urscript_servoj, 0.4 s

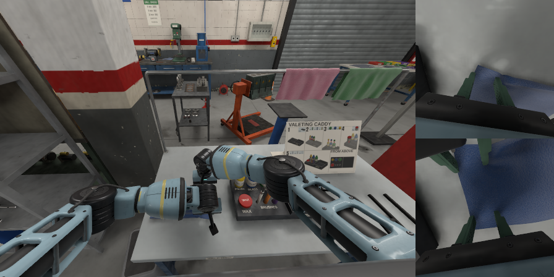R joints 79 0 -103 49 -93 71 -128, 493 -13 815, -8 -1 -100, 0 100 -1, 42. L joints 67 10 -96 92 47 -80 88, 384 -15 816, 22 0 -98, 0 100 0, 42. Torso joints 516. Base. Camera 99 -5 1454, 79 -4 -62, -5 -100 0
servoj([1.3706, -0.0069, -1.8059, 0.8582, -1.6169, 1.2377, -2.2352]) # right
rq_move(158) # right
servoj([1.1720, 0.1787, -1.6771, 1.5970, 0.8137, -1.3921, 1.5300]) # left
rq_move(158) # left
set_torso([0.516])
set_base([0.000, 0.000, 0.0000])

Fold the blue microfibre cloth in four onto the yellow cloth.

servoj([1.3677, -0.0102, -1.8064, 0.8499, -1.6179, 1.2351, -2.2392]) # right
rq_move(165) # right
servoj([1.1692, 0.1793, -1.6789, 1.5932, 0.8081, -1.3873, 1.5291]) # left
rq_move(163) # left
